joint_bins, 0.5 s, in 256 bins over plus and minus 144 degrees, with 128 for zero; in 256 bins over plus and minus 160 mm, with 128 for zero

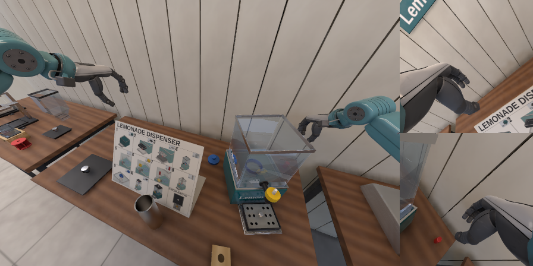R joints 68 53 -47 81 58 -68 19, 625 -385 225, 2 0 -100, 100 2 2, 37, tips 15 21 125, 21 73 125, 4 73 126. L joints 89 72 -57 107 76 -63 21, 557 343 402, 30 -8 -95, -92 25 -31, 52, tips 16 -13 124, 22 -80 126, 4 -80 125. Torso joints 299. Base. Head 6 40. Camera 156 10 603, 76 9 -65, 11 -99 0

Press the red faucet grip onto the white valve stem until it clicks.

121 124 127 120 124 138 127 99 128 128 128 128 128 128 128 128 128 128 128 128 128 128 128 128 139 128 128 128 128 128 128 128 128 128 128 128 128 128 128 128
